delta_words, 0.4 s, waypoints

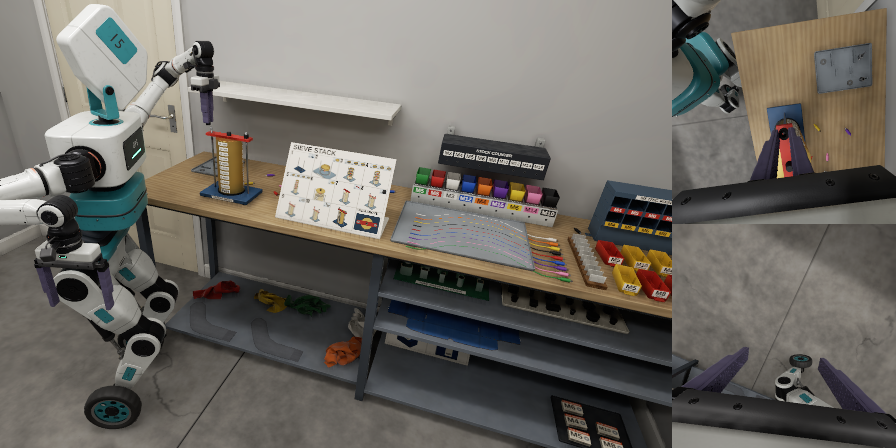R -601 713 847, 0 100 0, -100 0 1, 128. L -483 435 1669, -1 100 0, 29 0 96, 17. Base. Camera 750, 3 46 89, 100 -7 0

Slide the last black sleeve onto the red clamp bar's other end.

R right 0 tipaway 0 L right 12 down 2 near 3 tipaway 0 close 9 B500500500
